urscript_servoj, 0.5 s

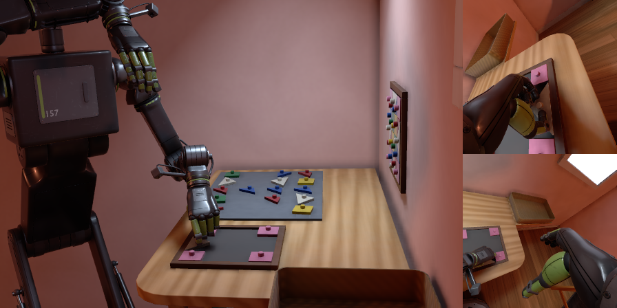R joints 118 6 -81 97 -99 99 -90, 420 75 1197, 0 0 -100, 100 0 0, 96, tips 15 -12 123, 21 106 124, 4 106 125, -13 107 122, -28 104 102. L joints 7 22 -15 111 26 -73 -3, 447 178 793, 0 0 -100, -91 42 0, 14, tips 18 -26 107, 17 -67 108, 6 -43 73, -10 -42 63, -22 -39 58. Torso joints 440. Base. Camera 1556 -438 1311, -81 54 -23, 56 83 -6
servoj([2.0513, 0.0983, -1.4221, 1.6853, -1.7209, 1.7197, -1.5788]) # right
rq_move(0) # right
set_thumb([0.015, -0.012, 0.123]) # right
set_index([0.021, 0.106, 0.124]) # right
set_middle([0.004, 0.106, 0.125]) # right
set_ring([-0.013, 0.107, 0.122]) # right
set_little([-0.028, 0.104, 0.102]) # right
servoj([0.1160, 0.3785, -0.2559, 1.9316, 0.4538, -1.2798, -0.0535]) # left
rq_move(217) # left
set_thumb([0.018, -0.026, 0.107]) # left
set_index([0.017, -0.067, 0.108]) # left
set_middle([0.006, -0.043, 0.073]) # left
set_ring([-0.010, -0.042, 0.063]) # left
set_little([-0.022, -0.039, 0.058]) # left
set_torso([0.440])
set_base([0.000, 0.000, 0.0000])

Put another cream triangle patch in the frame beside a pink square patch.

servoj([2.0523, 0.0974, -1.4215, 1.6852, -1.7202, 1.7206, -1.5782]) # right
servoj([0.0596, 0.4058, -0.1661, 2.0661, 0.4460, -1.3732, 0.0158]) # left
set_thumb([0.018, -0.027, 0.107]) # left
set_index([0.018, -0.068, 0.108]) # left
set_middle([0.006, -0.043, 0.074]) # left
set_ring([-0.010, -0.041, 0.065]) # left
set_little([-0.021, -0.039, 0.059]) # left
set_base([0.000, 0.000, 0.0001])
